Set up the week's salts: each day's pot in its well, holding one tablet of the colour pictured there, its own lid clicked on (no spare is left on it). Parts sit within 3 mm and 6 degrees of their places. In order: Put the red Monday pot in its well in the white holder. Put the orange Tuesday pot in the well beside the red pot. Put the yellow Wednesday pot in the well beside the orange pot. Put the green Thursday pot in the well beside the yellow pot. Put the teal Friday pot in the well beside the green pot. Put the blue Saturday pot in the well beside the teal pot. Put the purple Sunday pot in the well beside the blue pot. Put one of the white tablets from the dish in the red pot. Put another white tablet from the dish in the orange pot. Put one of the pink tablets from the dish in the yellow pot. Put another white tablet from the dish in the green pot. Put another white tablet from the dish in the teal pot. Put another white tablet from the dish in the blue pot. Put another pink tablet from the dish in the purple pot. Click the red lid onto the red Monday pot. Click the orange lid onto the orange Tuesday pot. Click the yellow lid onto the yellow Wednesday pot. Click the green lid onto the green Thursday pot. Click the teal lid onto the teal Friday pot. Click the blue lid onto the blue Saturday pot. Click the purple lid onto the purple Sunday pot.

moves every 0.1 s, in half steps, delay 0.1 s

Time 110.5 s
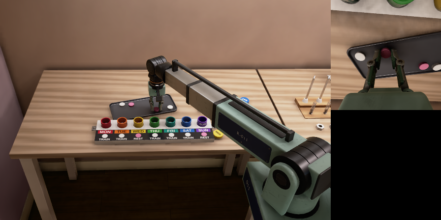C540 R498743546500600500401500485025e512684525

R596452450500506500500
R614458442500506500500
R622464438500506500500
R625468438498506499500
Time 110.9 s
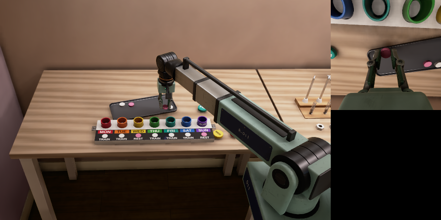C540 R510736540500600500401500487025e523678518

R625468438498506499500
R625468435498506499500
R622472435500506500500
R618476440500508500500
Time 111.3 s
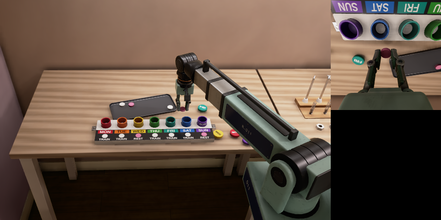C540 R530731530500600500400500491025e541673508

R599488450
R575500461500506497500
R546506476
hold
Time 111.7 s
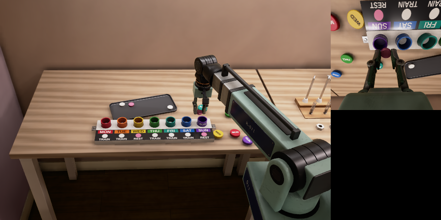C540 R546728521499600500400499494025e556671498

R508502496500502500500
hold
hold
hold
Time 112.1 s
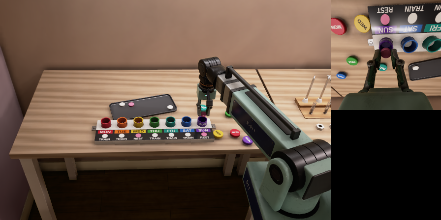C540 R549729520500600500400500495025e558672497

R500522500
R500542500
R500544500
R500532500500500500513
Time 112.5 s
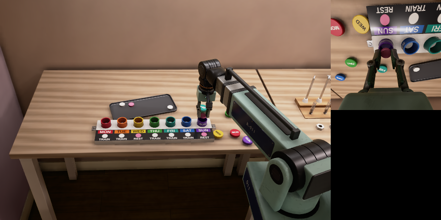C540 R549732520500600500400500496025e558673497

R500516500
hold
hold
hold
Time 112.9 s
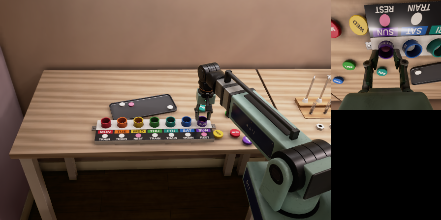C540 R549735520500600500400500496038e558677497

hold
R500498500
R500484500
R500468500
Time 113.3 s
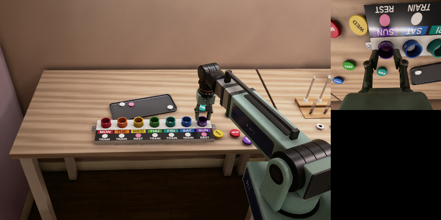C540 R549735520500600500400500496038e558677497

R500456500
R500452500
R500464500
R500478500
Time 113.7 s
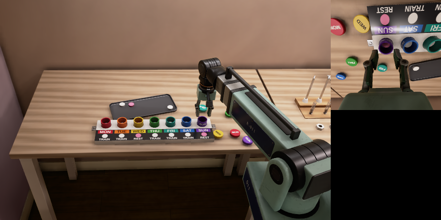C540 R549729520500600500400500496038e558672497

hold
hold
hold
hold
B497500500
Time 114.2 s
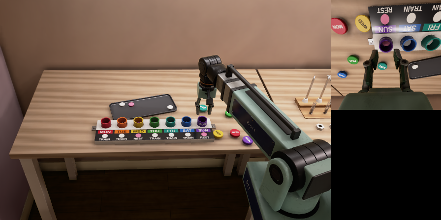C540 R549727520500600500400500496038e558670497

B489500500
B476500500
B464499500
B453499500
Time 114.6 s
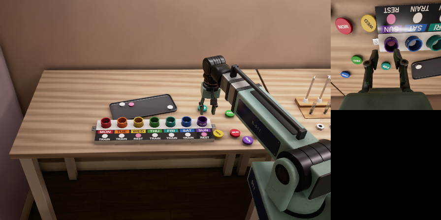C540 R555727520500600500400500496038e562670497

B444499500
B438499500
B434499500
B433499500
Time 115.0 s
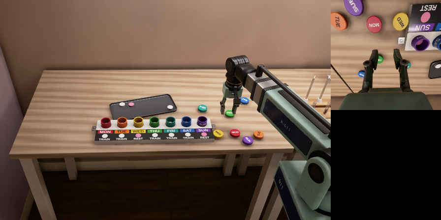C540 R579727522500600500400500496038e585670498

B434499500
B438499500
B445499500
B453499500
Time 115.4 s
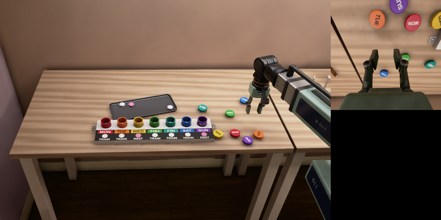C540 R606727523500600500400500496038e612670499

B464499500
B475500500
B488500500
hold
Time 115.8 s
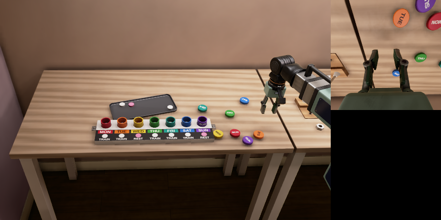C540 R620727523500600500400500496038e629670500

hold
hold
hold
hold
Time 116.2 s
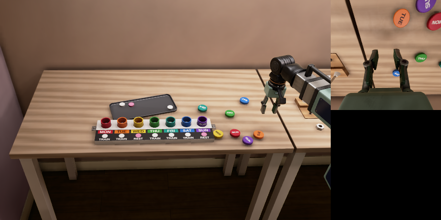C540 R620727523500600500400500496038e629670500

hold
R484504492500500500525
R463508485
R432516469
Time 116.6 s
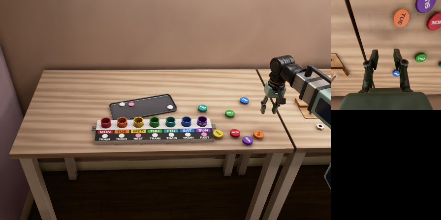C540 R619727523500600500400500495038e629670500

R408520460
R388524450
R379526445
R377530444
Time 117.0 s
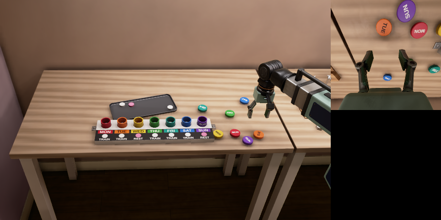C540 R605730517500600500400500496063e619672496

R382534445
R402536455
R426536467
R457526480
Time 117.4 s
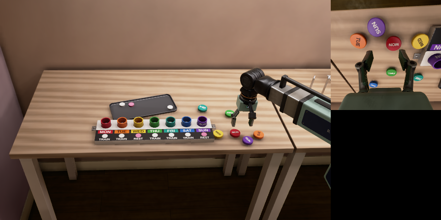C540 R588735509500600500400500495063e604676489

hold
hold
hold
hold
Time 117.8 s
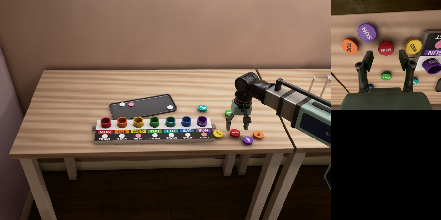C540 R584738507500600500400500496063e599679487

R500526503
R499548504
R499554504
R499542502
hold
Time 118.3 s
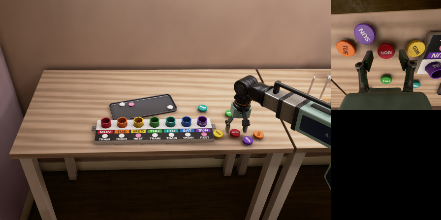C540 R584743508500600500400500496063e599683488

R500510500
R500504500
R500502500500500500471
hold
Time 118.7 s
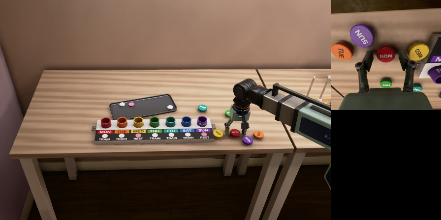C540 R584746508500600500400500496063e599686488

hold
hold
hold
hold
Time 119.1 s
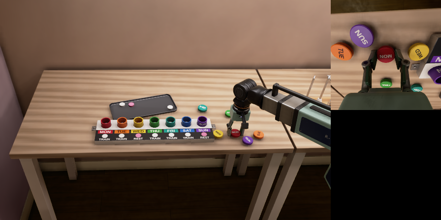C540 R584746508500600500400500496042e599686488

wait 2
R497480500
R489458501
R463434503
R434424504
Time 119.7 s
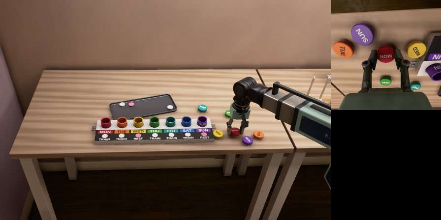C540 R583743508500600500400500496042e599684488

R400432505
R376450505
R360468505
R353480507
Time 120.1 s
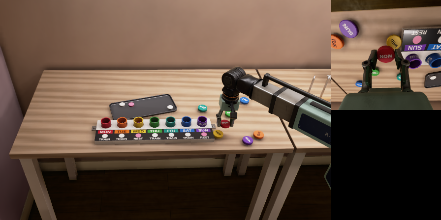C540 R568733509500600500400500496042e588676490

R350488508
R349492509
R347494508
R349494506
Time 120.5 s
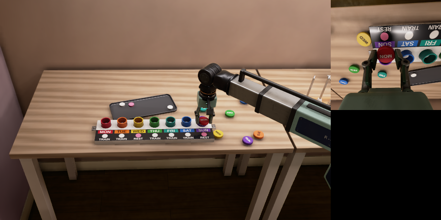C540 R545731510500600500400500496042e567673493

R349492506
R350492508
R350492508
R349492506
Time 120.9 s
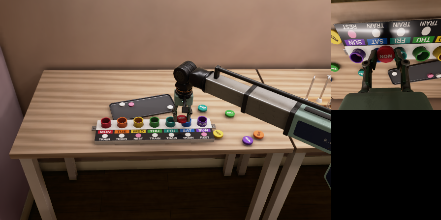C540 R522730511500600500400500496042e545673495

R349492506
R349492506
R349492509
R350494508
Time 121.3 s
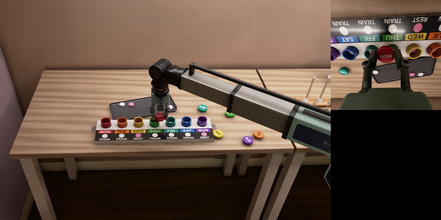C540 R499728512500600500400500496042e522672498

R350494508
R349494506
R347492508
R349492506
